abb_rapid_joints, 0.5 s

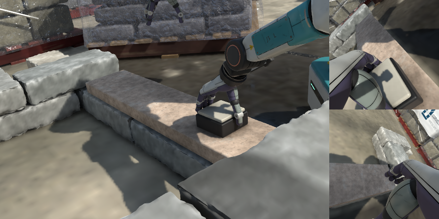R joints 55 54 -58 114 -161 64 -118, 589 -207 373, 0 0 -100, 100 0 0, 93, tips 15 -10 122, 21 103 119, 4 105 123, -13 105 119, -28 101 98. L joints 23 44 -53 99 18 -25 11, 401 136 176, 0 -1 -100, -72 70 0, 93, tips 15 12 121, 21 -107 117, 4 -100 122, -13 -109 117, -28 -96 101. Torso joints 18. Camera 370 986 607, 19 -88 -42, -98 -15 -13
T_ROB_R: MoveAbsJ [55.3,53.5,-57.9,114.3,-160.8,63.7,-118.1], vmax, fine, tool0;
T_ROB_R: g_MoveTo 93.1;
T_ROB_R: Set_thumb [14.8,-9.7,122.0];
T_ROB_R: Set_index [21.3,103.4,119.1];
T_ROB_R: Set_middle [3.9,105.1,122.9];
T_ROB_R: Set_ring [-12.6,105.4,119.5];
T_ROB_R: Set_little [-28.4,101.5,98.4];
T_ROB_L: MoveAbsJ [23.1,43.9,-52.5,98.9,17.6,-25.0,11.0], vmax, fine, tool0;
T_ROB_L: g_MoveTo 93.1;
T_ROB_L: Set_thumb [15.0,12.3,121.4];
T_ROB_L: Set_index [21.0,-106.9,117.3];
T_ROB_L: Set_middle [3.7,-100.1,122.4];
T_ROB_L: Set_ring [-13.0,-108.5,117.4];
T_ROB_L: Set_little [-28.4,-96.4,101.1];
Set_torso [18.0];

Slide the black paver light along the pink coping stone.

T_ROB_L: MoveAbsJ [23.1,43.8,-52.5,98.9,17.6,-25.2,11.0], vmax, fine, tool0;
T_ROB_L: g_MoveTo 81.1;
T_ROB_L: Set_thumb [16.4,-28.1,121.9];
T_ROB_L: Set_index [20.3,-78.4,123.7];
T_ROB_L: Set_middle [4.7,-86.2,123.6];
T_ROB_L: Set_ring [-12.3,-96.9,120.8];
T_ROB_L: Set_little [-28.5,-100.7,99.0];
